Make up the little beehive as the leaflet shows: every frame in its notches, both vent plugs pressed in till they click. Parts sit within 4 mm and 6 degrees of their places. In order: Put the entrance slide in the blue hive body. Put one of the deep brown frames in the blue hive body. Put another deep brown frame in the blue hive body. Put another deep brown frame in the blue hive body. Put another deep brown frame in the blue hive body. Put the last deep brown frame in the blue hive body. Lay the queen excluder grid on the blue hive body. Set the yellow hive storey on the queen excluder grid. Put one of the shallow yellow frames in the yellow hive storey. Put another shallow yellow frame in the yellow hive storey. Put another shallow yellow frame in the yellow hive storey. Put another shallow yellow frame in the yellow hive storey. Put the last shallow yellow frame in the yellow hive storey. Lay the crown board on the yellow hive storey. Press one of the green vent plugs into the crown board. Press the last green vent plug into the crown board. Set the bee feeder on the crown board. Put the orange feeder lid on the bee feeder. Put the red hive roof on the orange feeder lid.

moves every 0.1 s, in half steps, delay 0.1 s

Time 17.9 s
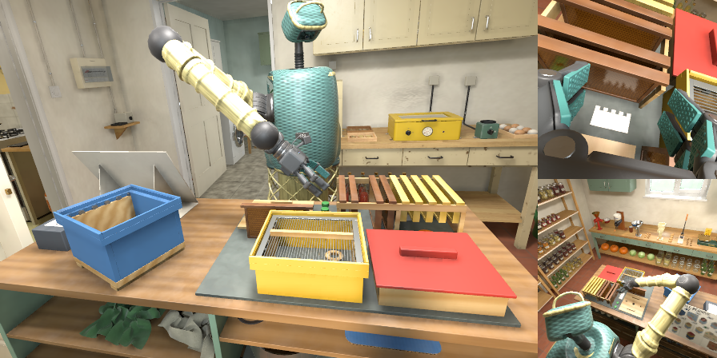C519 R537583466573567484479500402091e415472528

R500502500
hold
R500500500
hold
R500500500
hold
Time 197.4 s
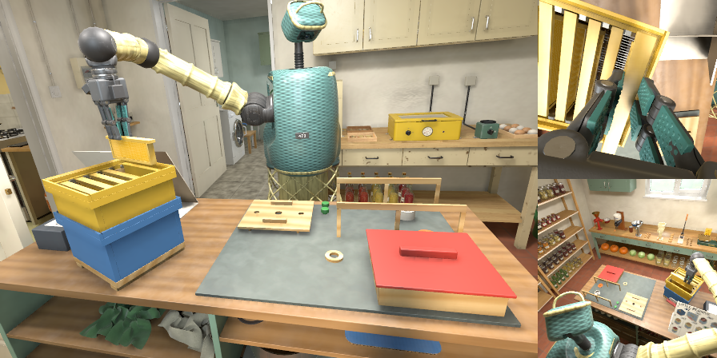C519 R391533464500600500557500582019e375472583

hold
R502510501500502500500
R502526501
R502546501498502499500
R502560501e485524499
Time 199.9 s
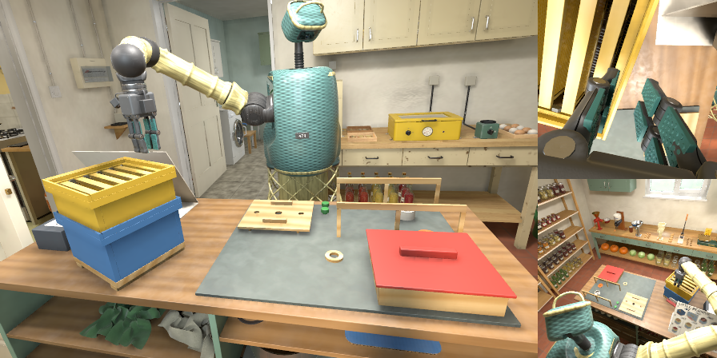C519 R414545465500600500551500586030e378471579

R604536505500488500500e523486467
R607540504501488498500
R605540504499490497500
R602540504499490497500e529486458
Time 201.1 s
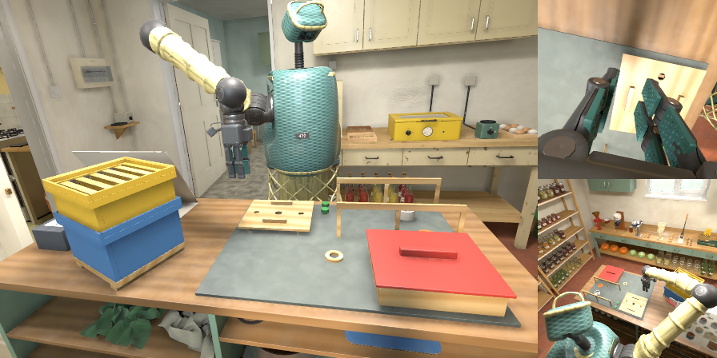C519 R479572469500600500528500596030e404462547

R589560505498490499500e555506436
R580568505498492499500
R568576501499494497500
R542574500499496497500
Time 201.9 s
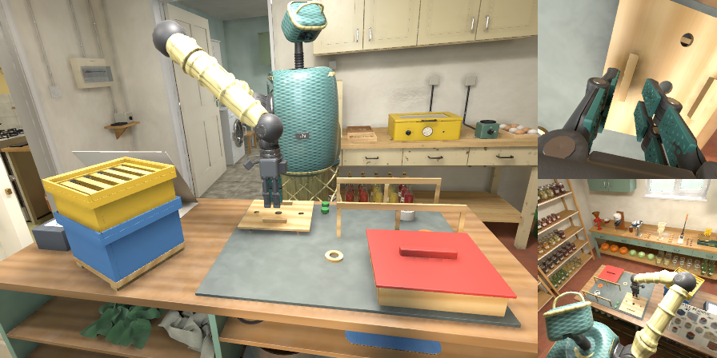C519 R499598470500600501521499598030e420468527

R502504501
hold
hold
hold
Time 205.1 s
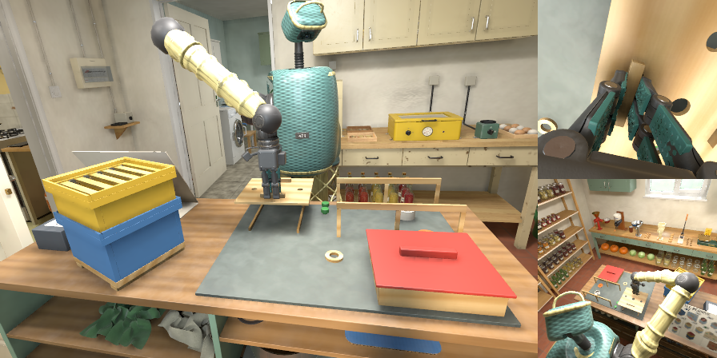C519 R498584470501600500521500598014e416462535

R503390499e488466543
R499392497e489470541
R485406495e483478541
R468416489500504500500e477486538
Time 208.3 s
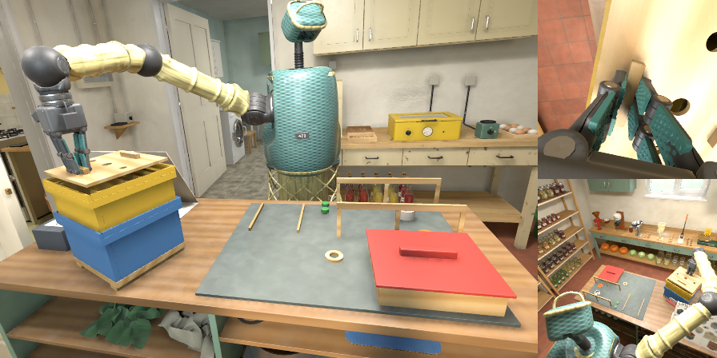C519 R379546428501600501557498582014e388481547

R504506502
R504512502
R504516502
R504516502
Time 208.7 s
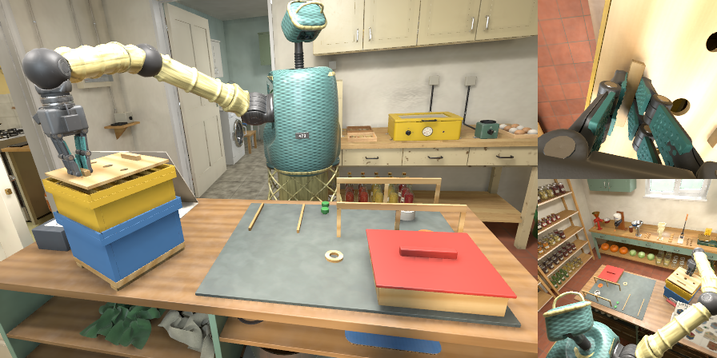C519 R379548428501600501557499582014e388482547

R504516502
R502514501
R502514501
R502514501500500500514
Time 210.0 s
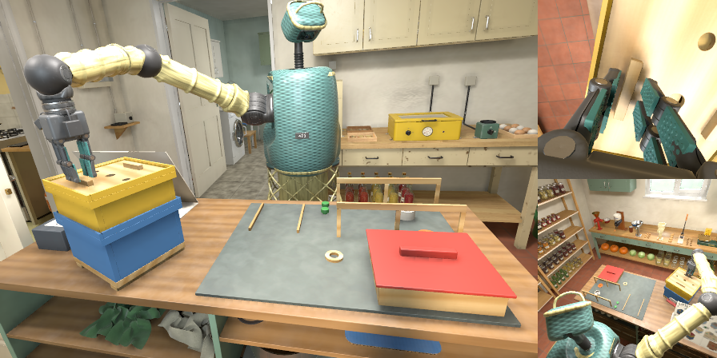C519 R379547428502600501557498582028e388480548

R534434512499508502500
R560454522500512500500
R583478531500516500500
R596498535500520500514
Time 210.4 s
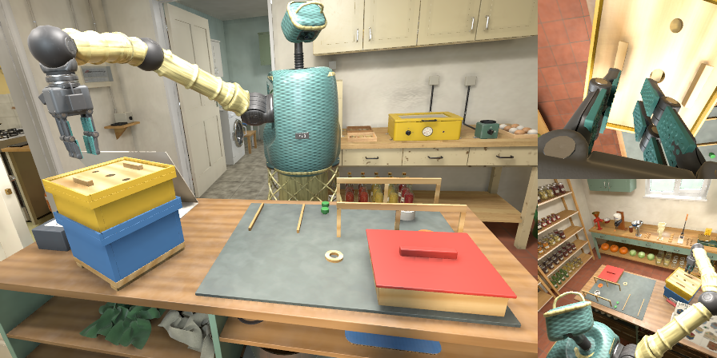C519 R388535431501600500563499578028e390473553

R603514536500522500500e500474527
R603522536501520498500e501480521
R602526538501520498500e506478516
R602528538501520498500e510478511
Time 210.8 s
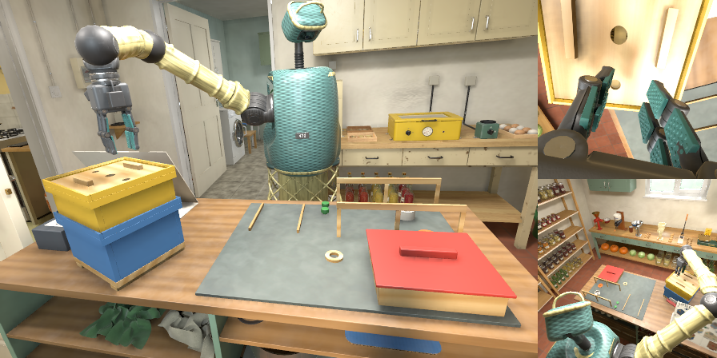C519 R410538439501600500574500567042e391467558

R603530536501520498500e514478507
R603532536501520498500e517478501
R600532537501520498500e520476501
R599532539501520498500e524474496
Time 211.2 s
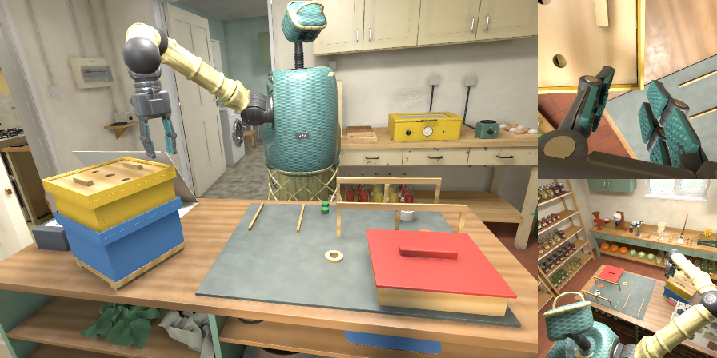C519 R431545447501600500583500556042e394462559

R600532537500520500500e530474492
R600530537500520500500e534474490
R602532538501520498500e537474487
R602532538501520498500e542472482
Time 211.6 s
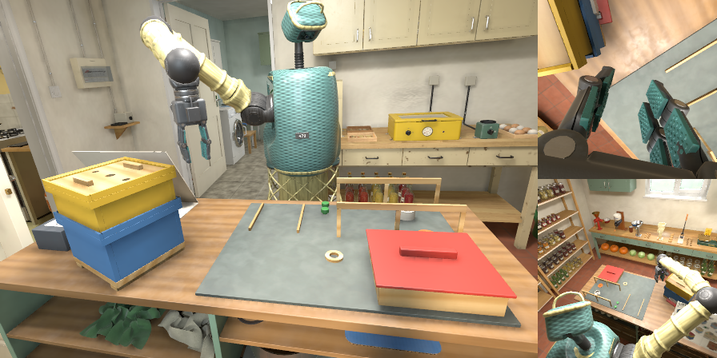C519 R452551455500600500591500542042e402455557

R600532537501520498500e547472480
R600530537501520498500e550472479
R600530537501520498500e555472478
R600530537500520500500e560472476
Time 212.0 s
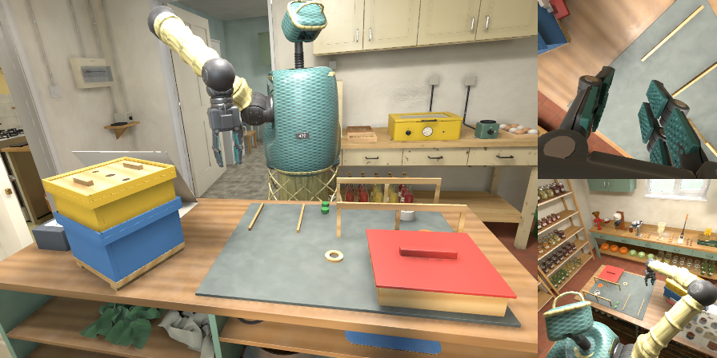C519 R473559464500600500596500528042e413449553

R600532537500520500500
R600532537501520498500
R600532537501520498500
R601530535498520499500e577478473
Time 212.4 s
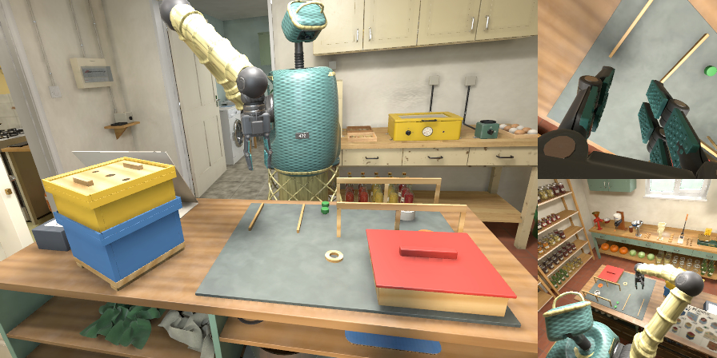C519 R495566472500600501599500513042e430442547

R600532537498520499500
R600534537501520498500
R600536537501520498500
R599538534501518498500e595490472
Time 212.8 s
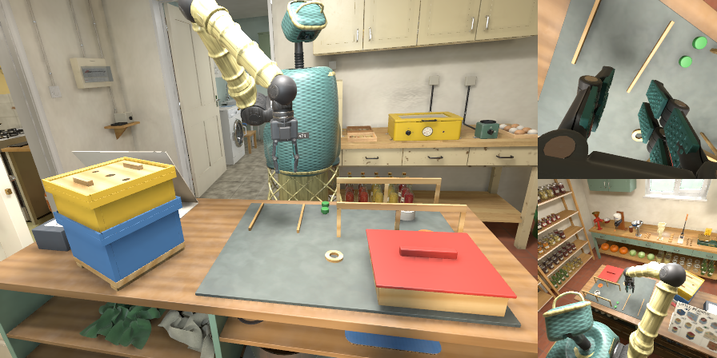C519 R516573480500600501600500498042e450438542

R595544532501518498500e595498472
R589552532499518497500e602502473
R582564528498516499500e601510469
R571570523498514499500
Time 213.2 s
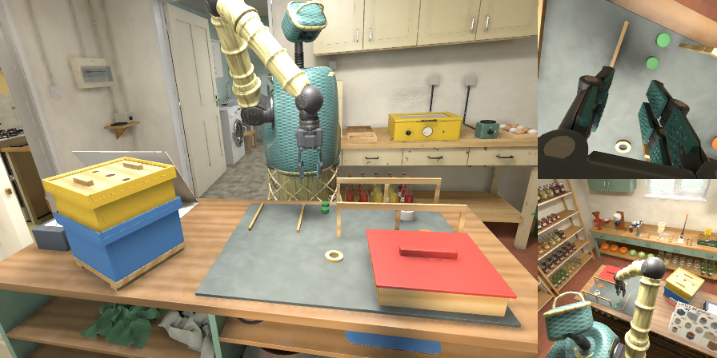C519 R535583487500600501599500485042e472438536

R547572513
R522568506501504498500
R505552503
R502536501
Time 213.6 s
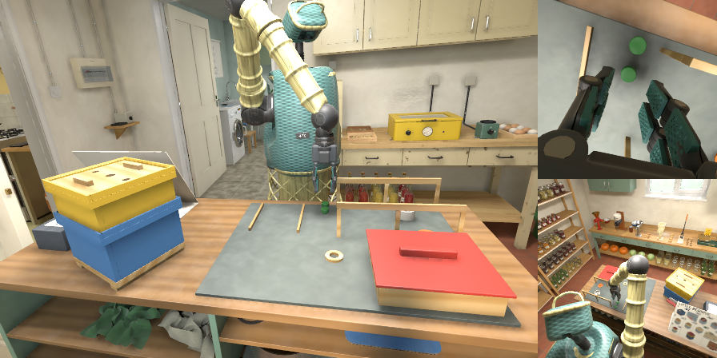C519 R543598490500600501598500479042e485443529

R501518498
hold
hold
hold
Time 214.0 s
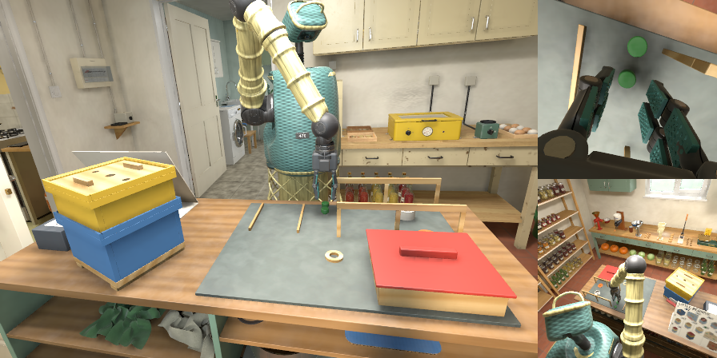C519 R544602490500600501598500479042e487445528

hold
R501516503
R501532503
R501544503499500502500e527520480
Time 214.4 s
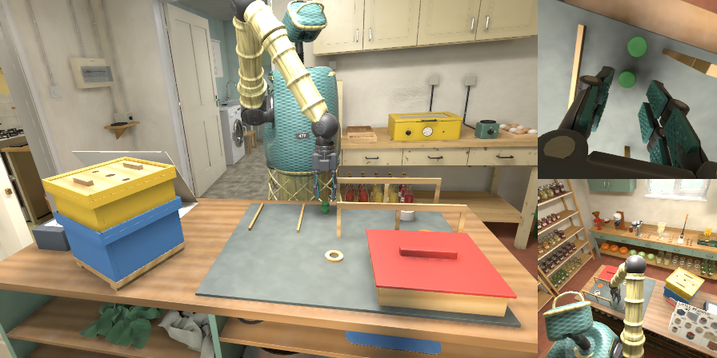C519 R544604491501600501598500479042e489446527

R500544500
R500536500
R499526502
R500518500
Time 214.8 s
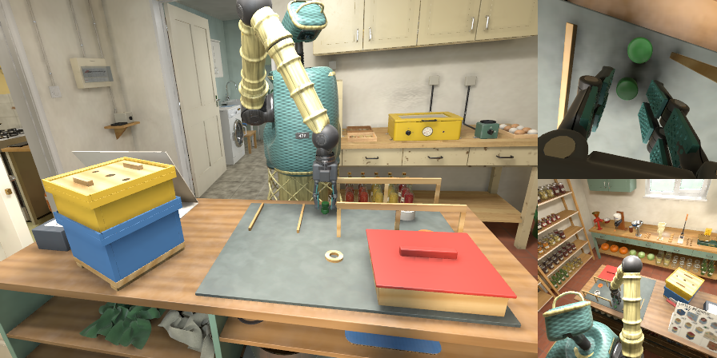C519 R544612491500600501598500479042e494450523

R500514500
R500508500
hold
hold
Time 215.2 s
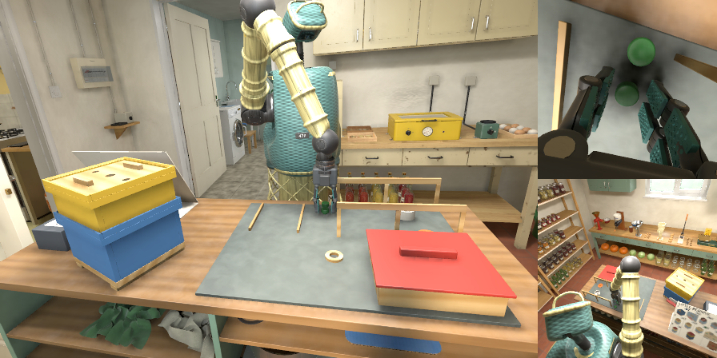C519 R544615491500600501598500479042e495451522

R500500500500500500473
hold
hold
hold
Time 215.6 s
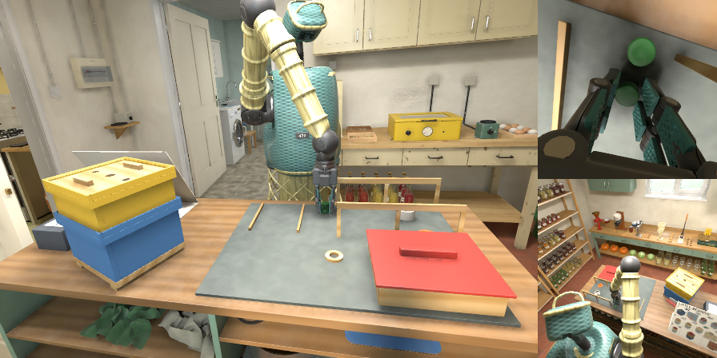C519 R544615491500600501598500479024e495451522

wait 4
R499502502
hold
hold
R500480500
R498456499
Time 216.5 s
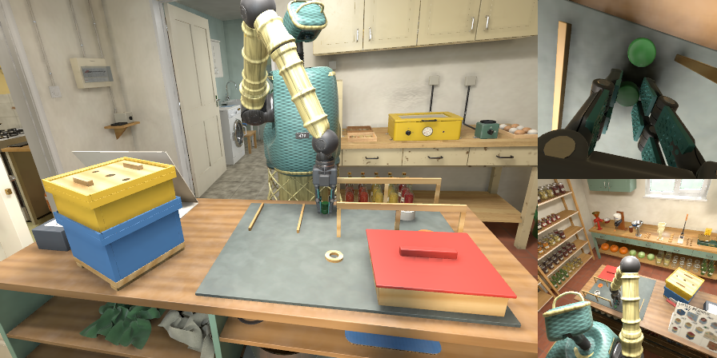C519 R543615491500600501598500479024e495450523

R492428498500502500500
R483414494500504500500e430458540
R459412483500508500500
R435422473501512498500
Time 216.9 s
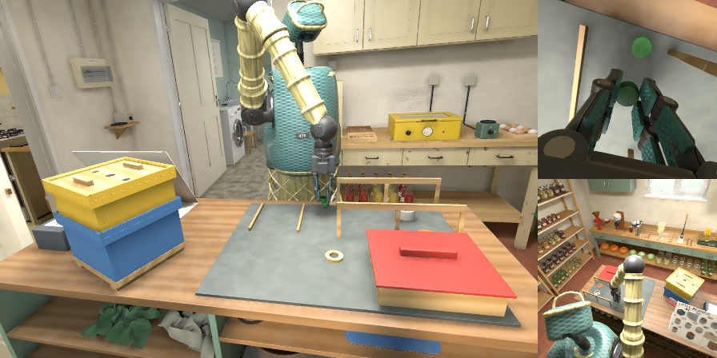C519 R541599490500600500597500477024e482442531

R422432469501514498500
R414440466502516501500
R411446464501518503500e421486531
R408450460501518503500
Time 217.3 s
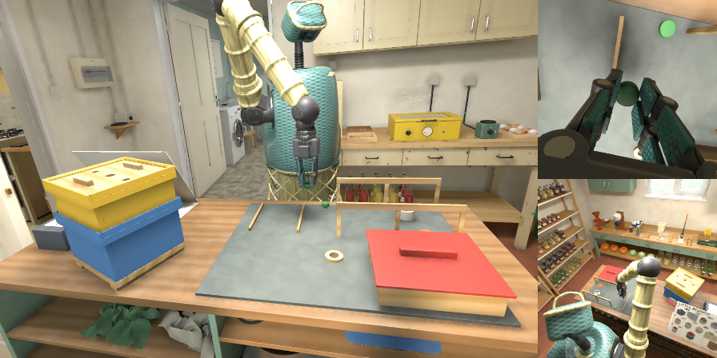C519 R524585482501600500594499466024e462437539

R404456459499518502500
R404460461499518502500
R406458460499518502500e437500530
R406460460500518500500
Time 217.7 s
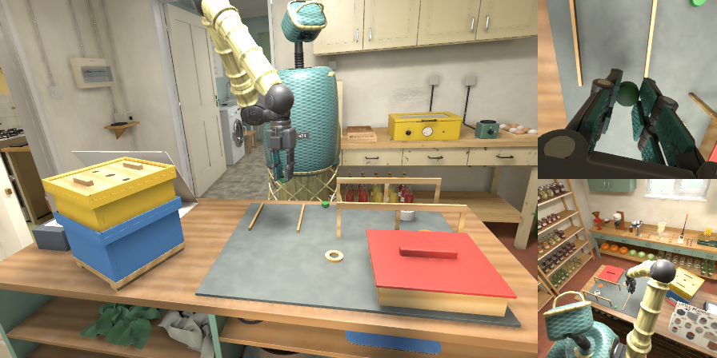C519 R503575474501600500589500454024e448436546

R404460456500520500500
R403458458501520503500
R407458458501518503500e457504520
R409460459499518502500e456508519
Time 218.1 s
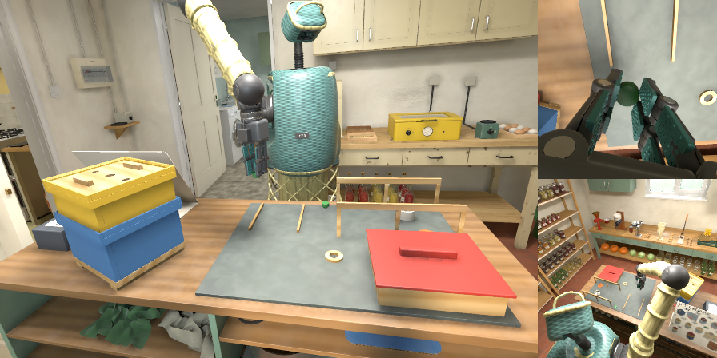C519 R483566464501600501581500442024e436437551

R404460459499518502500e461508517
R404460459499518502500e466508515
R406458460499518502500
R407458458499518502500
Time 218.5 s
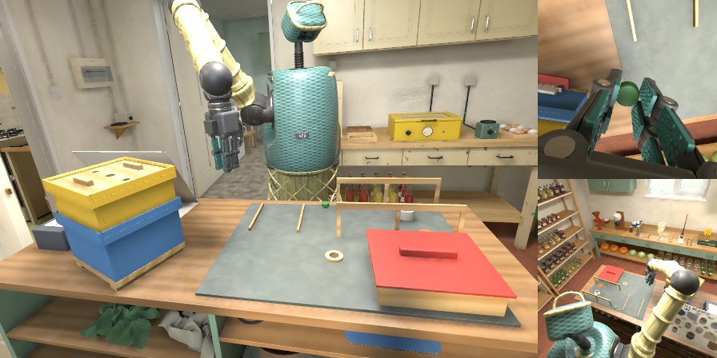C519 R462557455501600500573500431024e428439554

R407460458500518500500
R405460457500518500500e474514499
R404460459499520502500e475516497
R406462460499520502500e479516492
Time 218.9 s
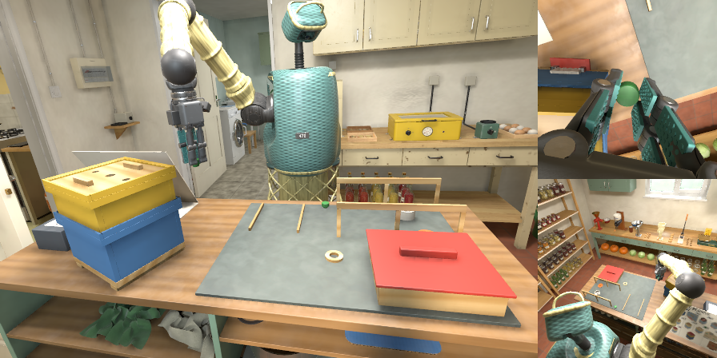C519 R442549446501600500563499422024e422442554

R406464460499518502500e482520487
R404468459499518502500e484522481
R404480459499518502500e484528477
R408490460499518502500e484530473
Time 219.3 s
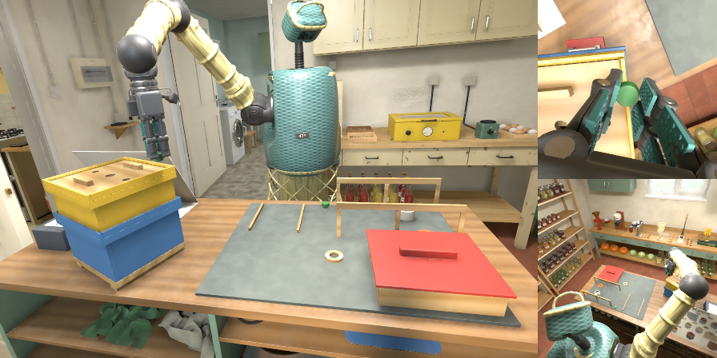C519 R421541437501600500551500414024e418447551

R424512468499514502500e485530471
R445530476499510502500e488528474
R473536487499506502500e492520480
R493530497e496512489
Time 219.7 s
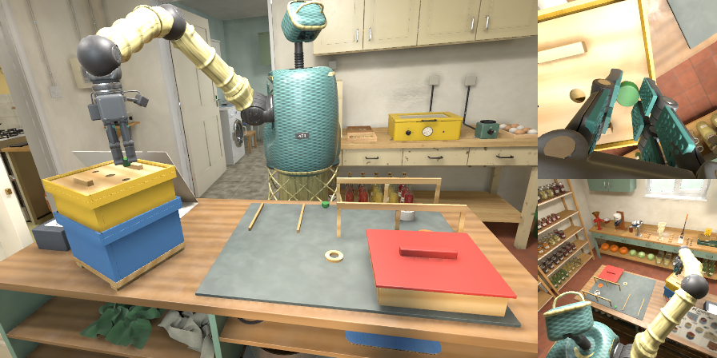C519 R406545431501600500543500410024e415454545

R502516501e499504497
hold
hold
hold
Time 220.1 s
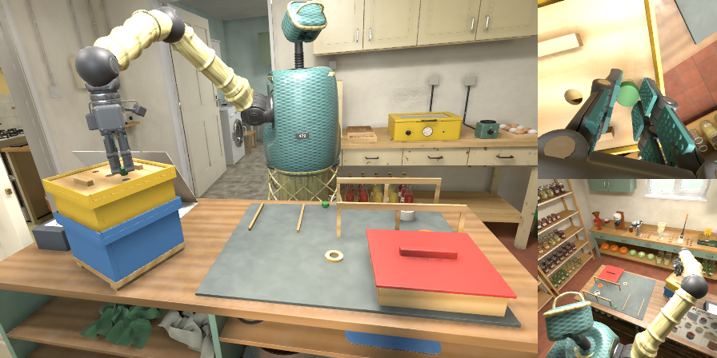C519 R405548430500600500542500409024e415454545

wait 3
R504498500
hold
R502498501
hold
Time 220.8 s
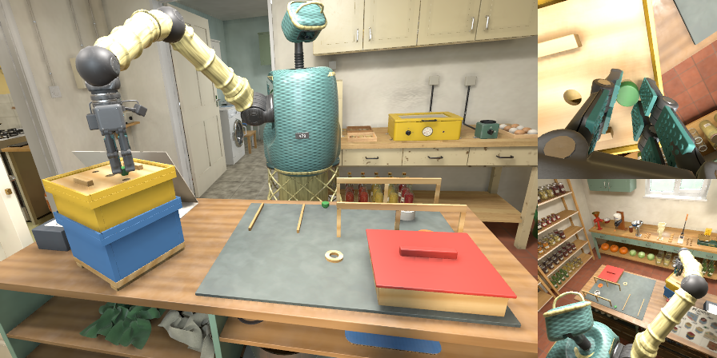C519 R406548430500600500542500409024e415454545

hold
R502506501499500502500
R502512501497500505500
R502514501
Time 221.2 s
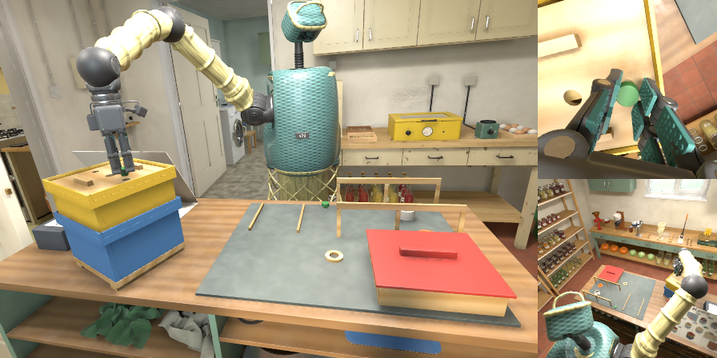C519 R406549430499600499542500409024e415454545

R502510501
R500510500
R499510502
R500506500
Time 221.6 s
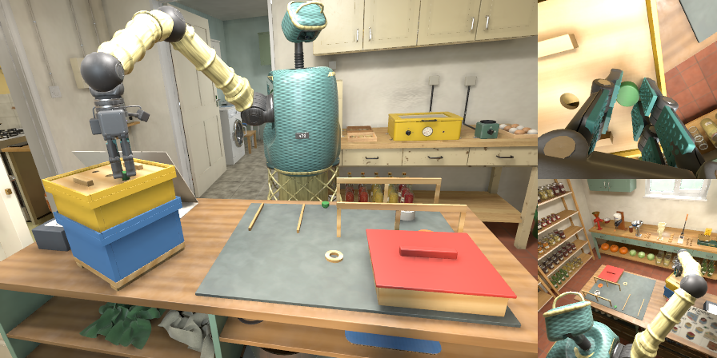C519 R406552430498600499542500409024e415454545

hold
hold
R500510500499502502500
R500516500
R500522500501500503500
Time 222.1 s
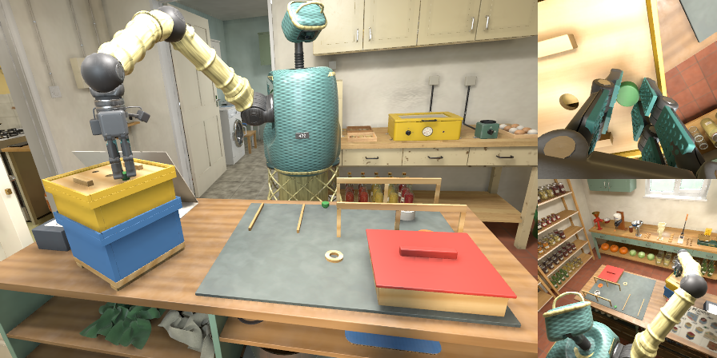C519 R406552430497600498542499409024e416453545

R498528499
hold
hold
hold
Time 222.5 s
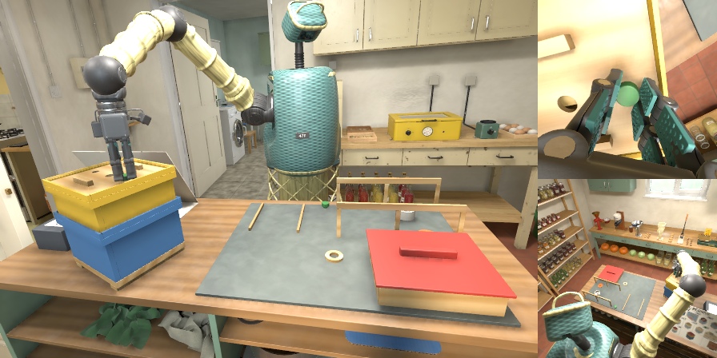C519 R406553430497600498542500409024e416454544

R500518500
R500510500
R500502500
R500500500
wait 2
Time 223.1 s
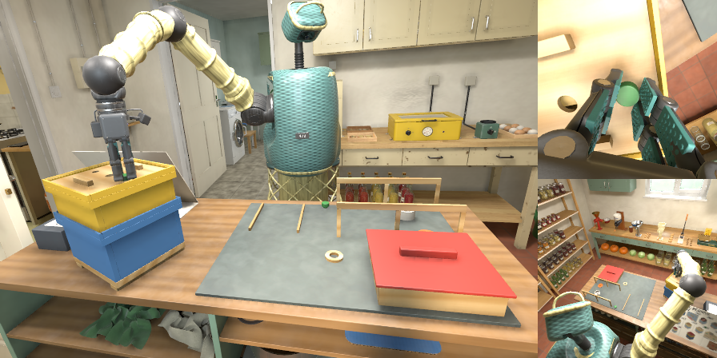C519 R406553430497600499542500409024e416454544

R500500500499500502516
hold
R500500500500500500500
hold
R502486501
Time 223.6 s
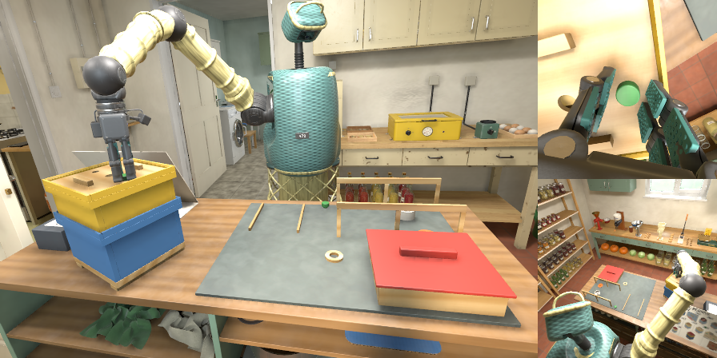C519 R406553430497600499542500409040e416454544

R504462502e498490513
R516448508e502482519
R538452518
R563470530500498500500
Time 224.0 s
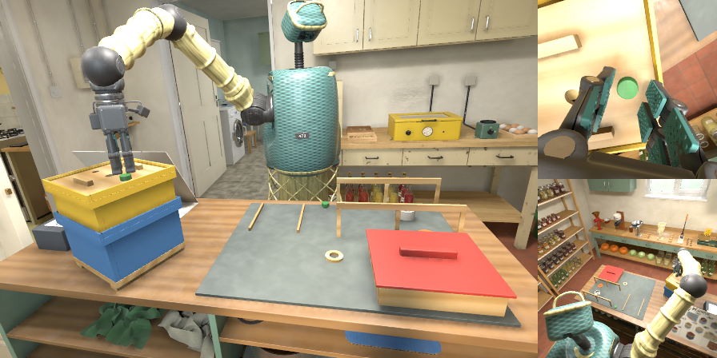C519 R408546431497600499542500409040e418450548

R587490541500496500500
R599506547501496498503e527462531
R600516550e525468525
R598522549501498498500e529470523
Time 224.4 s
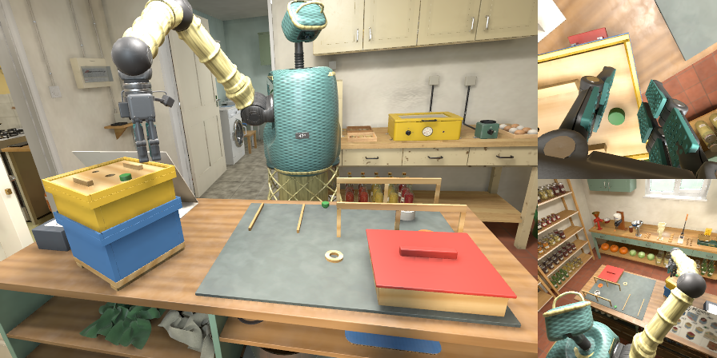C519 R426544440497600498544500410043e424441554

R598524549501498498500e532472517
R603524549501496498500e533474514
R600526550e535476510
R598526549501498498500e538478509
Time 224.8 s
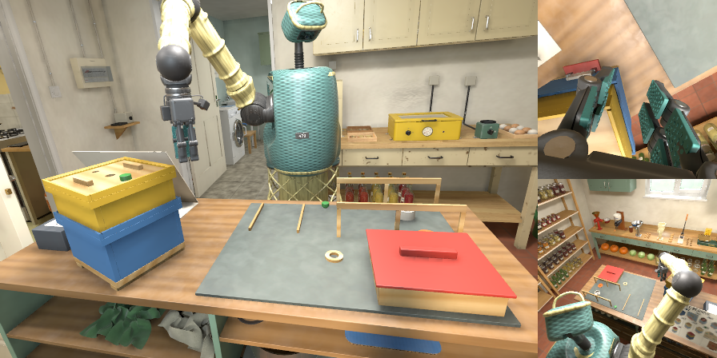C519 R447550451497600498546500411043e432435558

R598526549502498496500e541478506
R600524550501496498500e542480505
R598524549501496498500
R598526549
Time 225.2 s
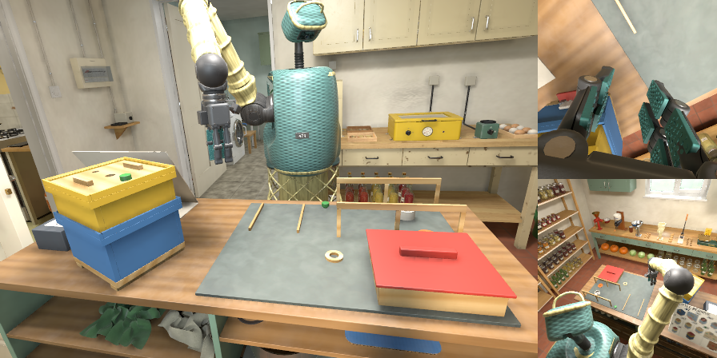C519 R468556462498600499548500412043e442430559

R598526549501498498500e547486498
R599524547501496498500
R598524549
R597526548501498498500
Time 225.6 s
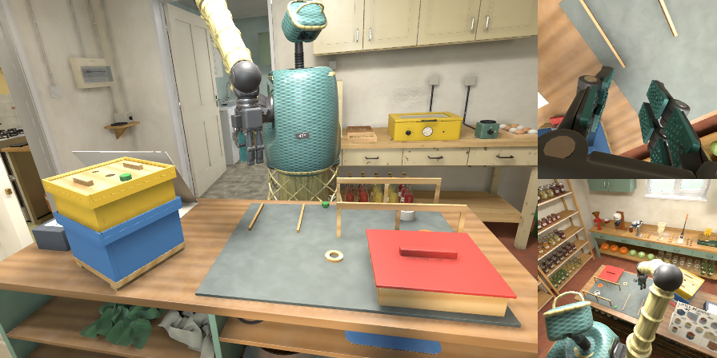C519 R489561473498600499549500413043e454427559

R598526549502496496500e553492492
R599524547e551496491
R598526549501498498500e557496492
R598526549501496498500e563498493
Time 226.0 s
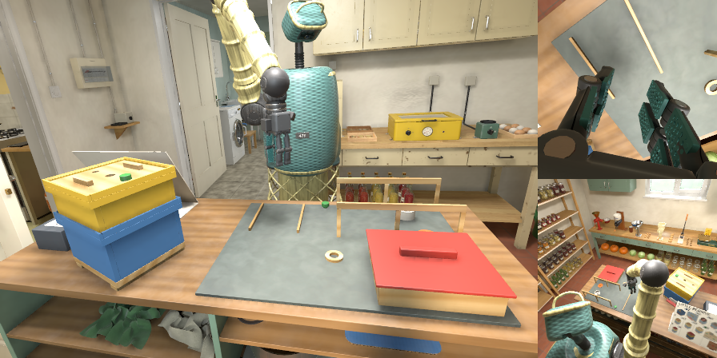C519 R510567484499600500551500414043e468425558

R599528547e566500492
R596534546501498498500e568504488
R592540544501498498500e570508483
R580544536502496496500e565512480
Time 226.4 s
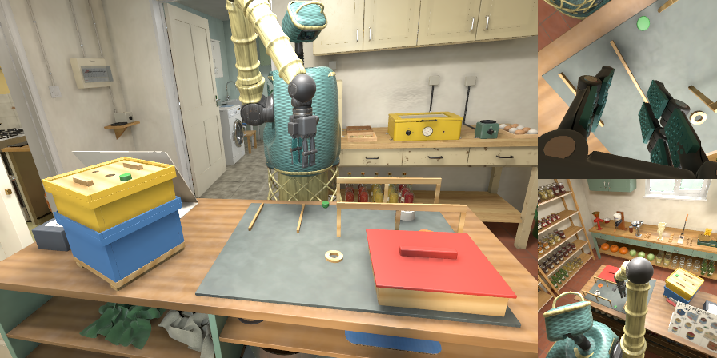C519 R531574495499600500553501415043e484425556

R564546528e558516477
R541544520e543516474
R522538510e527514475
R509526504e512512484
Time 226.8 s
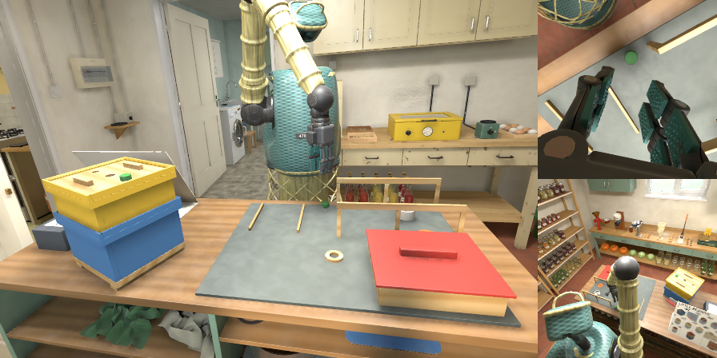C519 R542583501500600501554501416043e495428551

hold
hold
hold
hold
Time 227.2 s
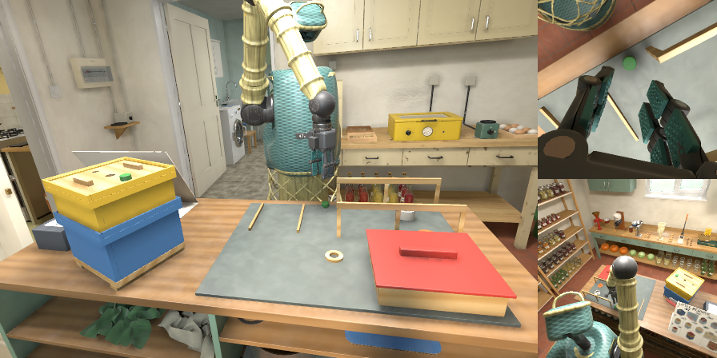C519 R543586501500600501554501416043e495429550

hold
hold
R498502499
hold
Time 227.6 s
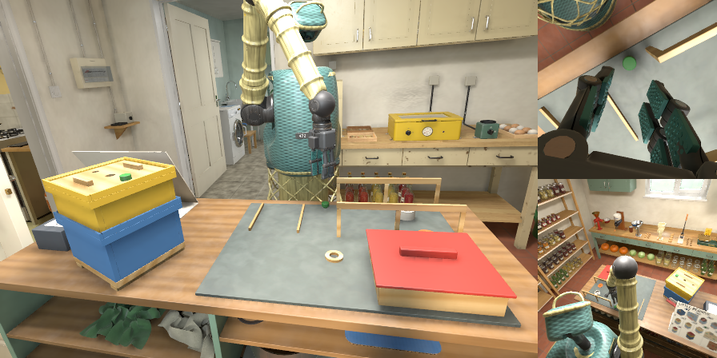C519 R543586501500600501554501416043e495429550

hold
hold
R500516500
R500538500
